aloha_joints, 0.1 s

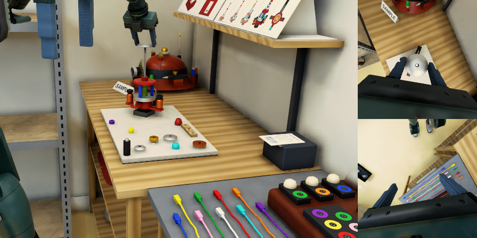R joints 116 46 -93 114 -67 97 -111, 381 -169 1176, 0 0 -100, 0 100 0, 110. L joints 49 116 -69 100 73 -63 -98, 249 713 1053, 5 50 -86, 100 -10 0, 56. Torso joints 468. Base. Camera 659 -739 1273, -18 93 -32, 98 20 4
[0.850, 2.016, -1.197, 1.738, 1.268, -1.104, -1.710, 0.51, 2.020, 0.807, -1.625, 1.993, -1.175, 1.688, -1.940, 1.00, 0.468, 0.000, 0.000, 0.000]

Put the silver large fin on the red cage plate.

[0.827, 1.980, -1.267, 1.729, 1.220, -1.030, -1.648, 0.42, 2.020, 0.807, -1.625, 1.993, -1.175, 1.689, -1.940, 1.00, 0.468, 0.000, 0.000, 0.000]
